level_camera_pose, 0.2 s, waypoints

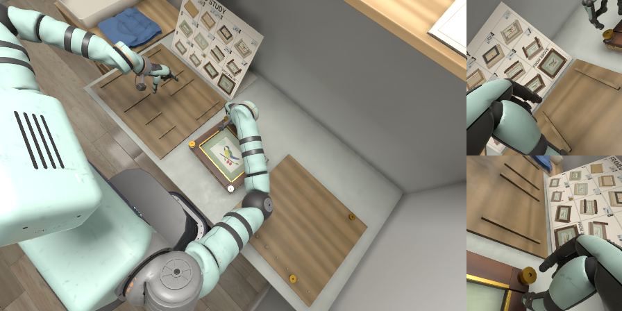R 50 785 459, 1 100 0, -27 0 96, 21, tips 13 16 105, 13 63 106, 6 37 62. L -198 712 547, 0 100 0, -80 0 -60, 60, tips 13 10 103, 13 -89 104, 5 -36 62. Base. Camera 871, 8 93 35, 100 -8 0
R513696365501600500473500596021t500500500i500500500m500500500 L451678387500600500420500440060t500500500i500500500m500500500 B500500500

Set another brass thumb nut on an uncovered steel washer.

R517695353500600500472500596021m499500499 L451678387500600500420500440061t501500500
